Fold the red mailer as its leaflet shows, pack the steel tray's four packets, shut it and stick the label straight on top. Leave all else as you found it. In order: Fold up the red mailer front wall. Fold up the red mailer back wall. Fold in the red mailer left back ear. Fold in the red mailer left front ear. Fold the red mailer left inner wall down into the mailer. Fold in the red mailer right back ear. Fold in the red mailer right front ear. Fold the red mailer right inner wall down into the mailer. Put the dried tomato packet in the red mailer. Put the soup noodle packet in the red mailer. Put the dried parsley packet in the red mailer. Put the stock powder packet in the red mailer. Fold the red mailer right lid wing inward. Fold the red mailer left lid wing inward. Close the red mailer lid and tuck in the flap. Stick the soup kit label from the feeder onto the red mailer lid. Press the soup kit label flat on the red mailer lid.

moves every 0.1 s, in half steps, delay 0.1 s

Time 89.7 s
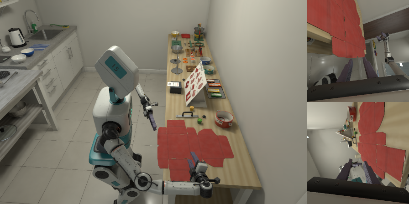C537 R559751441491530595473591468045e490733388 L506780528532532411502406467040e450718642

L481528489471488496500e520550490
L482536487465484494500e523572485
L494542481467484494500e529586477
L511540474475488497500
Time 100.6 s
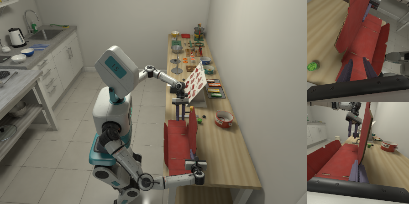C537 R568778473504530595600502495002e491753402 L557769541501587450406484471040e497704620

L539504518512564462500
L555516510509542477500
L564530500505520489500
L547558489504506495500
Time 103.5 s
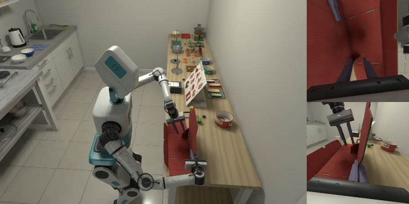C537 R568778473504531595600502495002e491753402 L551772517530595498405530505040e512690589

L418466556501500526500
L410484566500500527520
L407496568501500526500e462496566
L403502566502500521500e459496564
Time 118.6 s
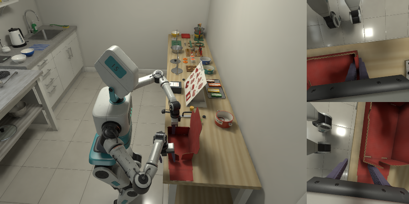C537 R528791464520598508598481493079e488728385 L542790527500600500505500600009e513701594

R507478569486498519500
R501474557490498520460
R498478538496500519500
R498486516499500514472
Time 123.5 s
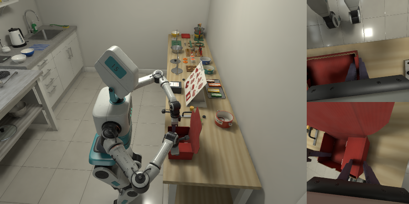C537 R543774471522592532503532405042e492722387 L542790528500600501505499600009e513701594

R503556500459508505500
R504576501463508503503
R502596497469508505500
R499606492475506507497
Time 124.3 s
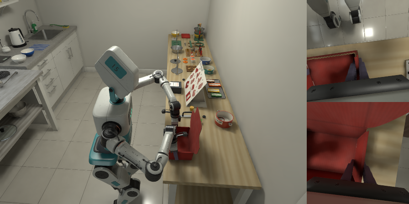C537 R543790469521598500495501400019e502724399 L542790527500600500506500600009e513701594

R500498500500500500500
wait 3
R500500500
hold
hold
R500510500 L500512500
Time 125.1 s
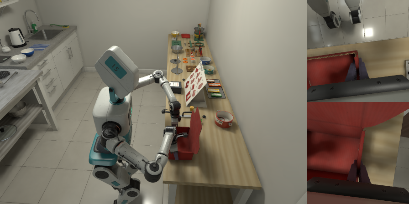C537 R543790467521598499495500400008e502724398 L542790527500600500505500600009e513701594

R500518500 L500522500
R500528500 L500532500
R500536500 L500540500
R500538500 L498538499
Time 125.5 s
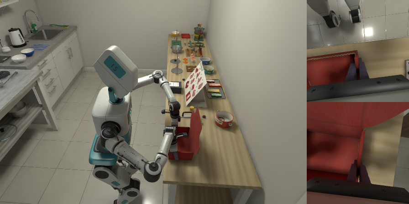C537 R543790467521598499495500400009e502725398 L542791527501600500505500600009e514701593

R497532500
R497518500 L497518500
R497510500 L497508500
R497508500 L497506500
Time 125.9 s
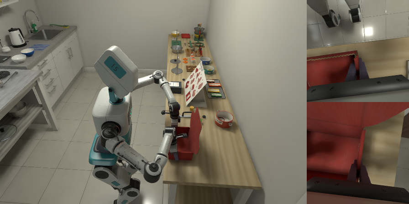C537 R543791467522598499495500400009e501725398 L542792527502600500505500600009e514702594

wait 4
R497508500500500503519 L497506500500500503519
hold
hold
hold
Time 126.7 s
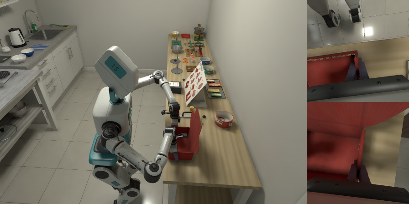C537 R543791467522598499495500400010e501725398 L542792527502600500505500600009e513702594

hold
hold
R502476501 L500476500
R502434501 L501432498
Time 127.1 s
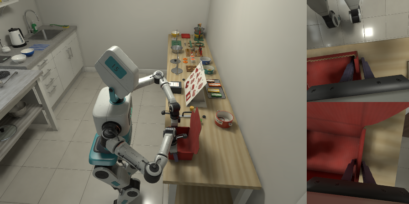C537 R543792467521598499495500400028e501726398 L542792528501600500505500600028e514702593

R500404500e509450501 L501400498e488448506
R498396499 L499394502e485444504
R500420500 L499418502
R500464500 L500462500
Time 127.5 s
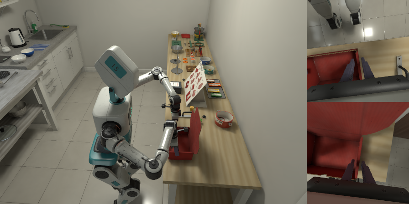C537 R543774467521598500495501400028e502717398 L542774527501600500505500600028e511693595

hold
hold
R500500500500500500472 L500502500500500500472
R500500500
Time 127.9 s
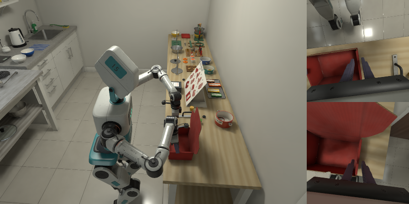C537 R543769467521598499495501400028e503715398 L542769527500600500505500600028e510691595

hold
hold
hold
hold
hold
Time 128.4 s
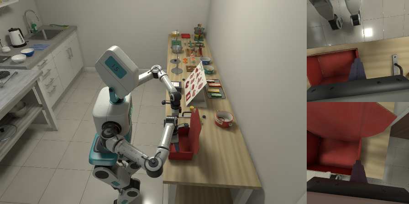C537 R543769467521598499495501400000e503715398 L542769527500600500505500600000e510691595

hold
R500518500 L500516500
R500548500 L500546500
R500552500 L500552500
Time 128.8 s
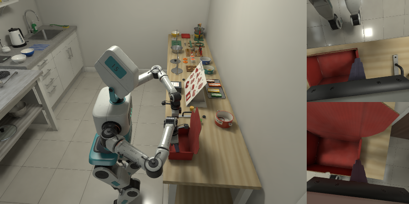C537 R543772467521598499495500400000e503715398 L542772528501600500505500600000e511692595

R500536497 L500532500
hold
hold
hold
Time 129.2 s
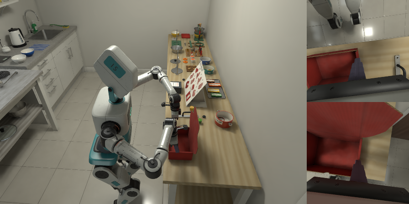C537 R543772468523597500495501400000e502717398 L542773527501600500505500600000e511693595

hold
R500518497 L500514503
R500486497 L500482503
R500470500 L500466500
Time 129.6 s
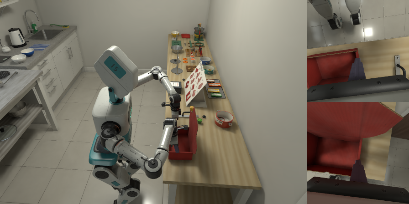C537 R543772467521598500495501400000e503717398 L542773527500600500505500600000e511693595

R500472500 L498470499
hold
hold
hold
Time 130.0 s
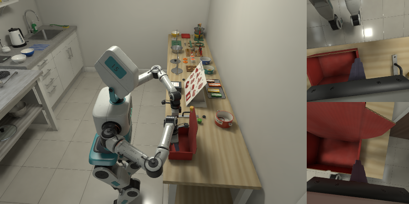C537 R543768467521598499495501400000e503715398 L542769527500600500505500600000e510691595

L500500500
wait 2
R500496500 L500496500
R500486500e502480501 L500486500e500480497
R502470501e502464501 L500470500e500464497
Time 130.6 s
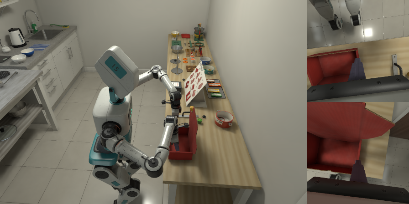C537 R543767467521598499495500400000e503713398 L542767528500600500505500600000e510690595

R499456502e503458502 L500456500e501458498
R497450500e502456501 L500450500e500456500
R500454500e502454501 L500452500e500456500
R500458500e502456501 L500458500e501458498
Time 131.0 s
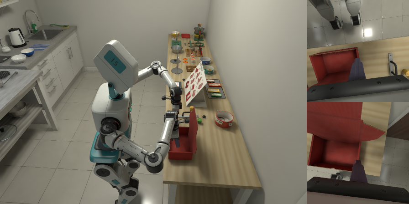C537 R543757467521598499495500400000e503706398 L542758527500600500505500600000e510682595

R500460500e502458501 L500460500e501458498
R500460500e502458501 L500460500e501458498
R500464500e500460500 L500462500e501458498
R500474500e500466500 L500474500e501466498
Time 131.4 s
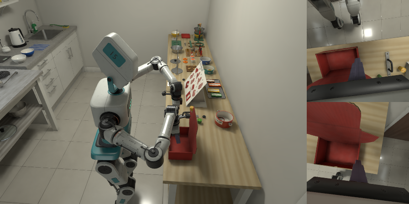C537 R543748467521598499495500400000e503696398 L542748527500600500505500600000e510673595

L500490500e502482497
hold
hold
R500498500
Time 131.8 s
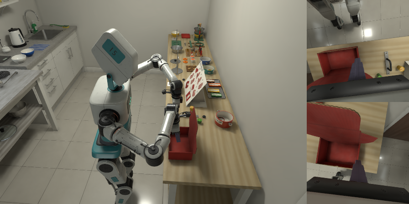C537 R543746467521598499495501400000e503691398 L542746527500600500505500600000e510668595

L500498500
R499498494500498500540 L499498502500494500540
R494500474501486498540 L494492515500458500540
R489502450504472498540 L485484531500420497540
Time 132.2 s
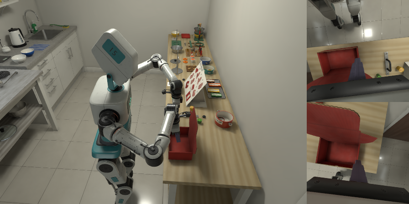C537 R543746466521598500497501400000e503691398 L542746528500600500500500600000e510668595

R486504438504466498540 L480480535498406496540
R486504438504466498540 L479482536498402496540e470474535
R486504441505466496540 L482482536497402498540e468474534
R486504438505466496540 L482482536497402498527e467478535
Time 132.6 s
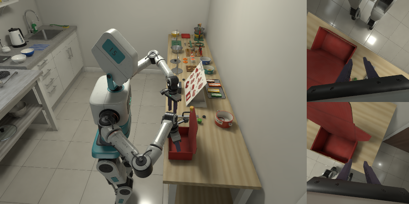C537 R539747452522597510525504403065e486693381 L537741537504600500428503569063e503662604

R486504438504466495535 L480482538495402496500e465480534
R487502439504466495500 L482480539495402496500e463480535
R486502438503466492500 L482480539494402495500e460482535
R486504438503466492500 L482480539493402493500e458486538
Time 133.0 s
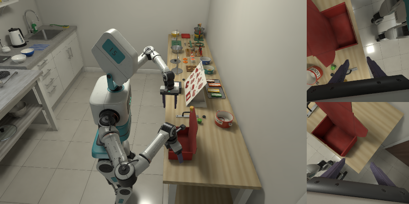C537 R536747440523596518546505412100e473693374 L534738544507600499401507511070e497659610

R484504439503466492500 L481480540490402490500e452488539
R487504439503468492500 L481478543488402489500e449490540
R487504439504468491500 L481478543487404491500e448496539
R486504438504468491500 L481480543485404489500e448502539
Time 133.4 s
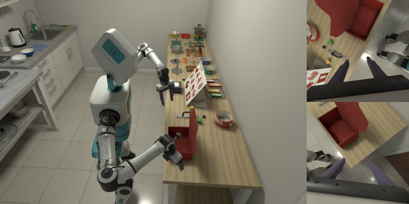C537 R533748426523594526567504426100e456692368 L530733553516599499421512440070e487656619

R486504438503468490500 L481480543483404490500e445506539
R486502443504470488500 L484480540483412490500e448508534
R491502464503480492500 L490488525489444495500
hold
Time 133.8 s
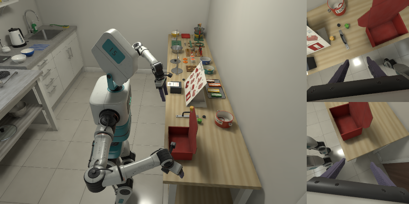C537 R530749413524590535583500444100e442690367 L526729562524597499478505403070e473658629

L502500501500498500500
hold
hold
hold
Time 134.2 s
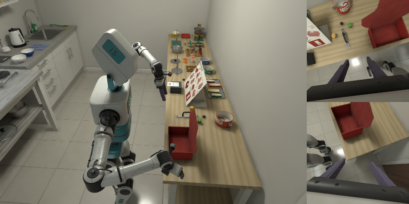C537 R530749413524591535583500444100e442690367 L526729563524597499479505402070e473658629

hold
hold
hold
L501500498
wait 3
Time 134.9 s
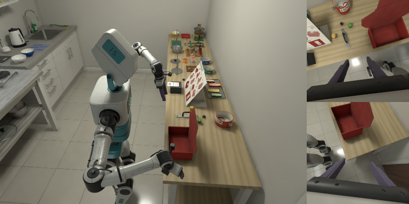C537 R530749413524591535583500444100e442690367 L526728562524597499479505402070e474658628

B500500498
B500500494
B500500488
B501500482
B501500476
